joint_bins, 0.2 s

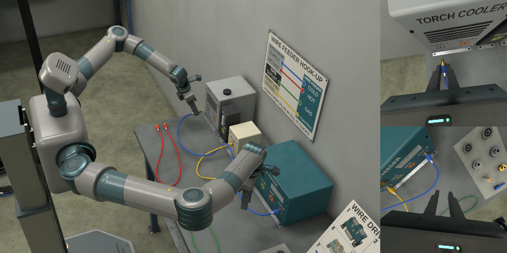R joints 106 53 -109 92 101 -84 -98, 634 -386 138, -1 1 -100, -71 -70 0, 29. L joints 105 45 -120 100 -102 57 60, 706 296 67, 35 0 -94, 0 -100 0, 18. Torso joints 667. Base. Camera 51 -1278 1364, 29 72 -63, 93 -37 0

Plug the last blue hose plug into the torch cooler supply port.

130 132 127 153 138 135 171 58 126 124 130 118 133 127 120 1 128 128 128 128
